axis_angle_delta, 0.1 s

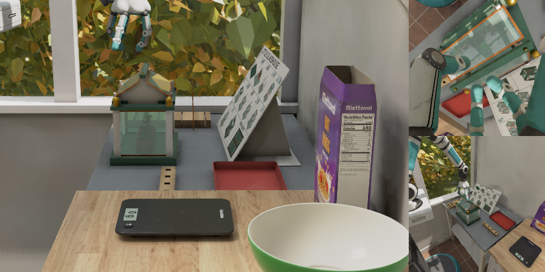R 498 136 305, 0 0 -100, 99 11 0, 32, tips 0 -28 146, 112 -36 130, 13 18 146, -13 18 146, -112 -36 130. Base. Camera 841 -1714 594, -7 96 -28, 100 8 1

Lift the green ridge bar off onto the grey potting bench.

position: 0.0 0.1 0.0; rotation: -0.18 0.12 -0.98 0.5; gripper: 2.8; thumb: 0.0 0.5 -0.1; index: -0.2 0.1 0.2; middle: -0.2 -0.3 -0.1; ring: 0.2 -0.3 -0.1; little: 0.2 0.1 0.2
